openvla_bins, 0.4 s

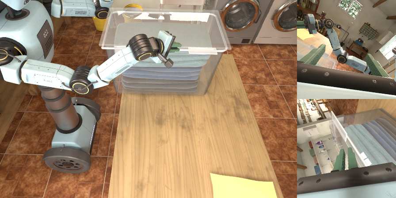R 118 -213 861, 69 -18 70, -35 77 54, 9. L -184 -466 882, 5 82 -57, -94 -17 -31, 110. Camera 1732, 1 -63 -78

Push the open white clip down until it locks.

171 132 134 135 145 139 0 128 128 128 128 128 128 255
